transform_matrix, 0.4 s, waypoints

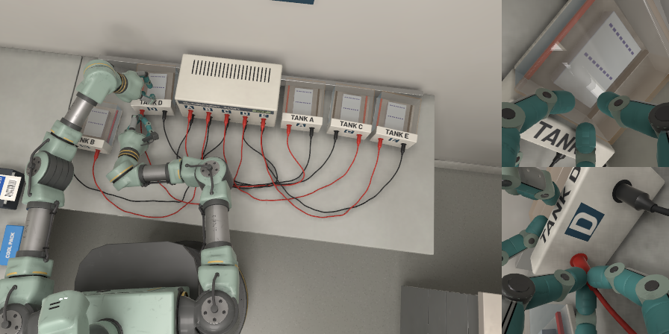R 633 45 48, 90 -8 -42, -42 4 -91, 3, tips 0 -7 144, 8 6 145, -9 6 145. L 711 13 88, 25 -29 -92, 89 -30 34, 23, tips 0 20 147, 18 -8 146, -17 -9 146. Base. Camera 144 -298 1242, 25 -1 -97, -5 -100 0
right matrix: -0.090 -0.417 0.904 0.633 -0.996 0.044 -0.078 0.045 -0.007 -0.908 -0.419 0.048; gripper: 0.003; thumb: 0.000 -0.007 0.144; index: 0.008 0.006 0.145; middle: -0.009 0.006 0.145
left matrix: 0.375 0.892 0.252 0.711 0.908 -0.299 -0.292 0.013 -0.186 0.338 -0.923 0.088; gripper: 0.023; thumb: 0.000 0.020 0.147; index: 0.018 -0.008 0.146; middle: -0.017 -0.009 0.146
base: 0.000 0.000 0.000

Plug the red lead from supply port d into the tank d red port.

right matrix: -0.090 -0.419 0.904 0.631 -0.996 0.044 -0.079 0.045 -0.006 -0.907 -0.421 0.048; gripper: 0.011; thumb: 0.000 -0.016 0.146; index: 0.013 0.008 0.146; middle: -0.013 0.008 0.146
left matrix: 0.374 0.895 0.243 0.713 0.909 -0.302 -0.288 0.013 -0.184 0.329 -0.926 0.091; gripper: 0.051; thumb: 0.000 0.021 0.147; index: 0.038 -0.021 0.152; middle: -0.029 -0.025 0.150
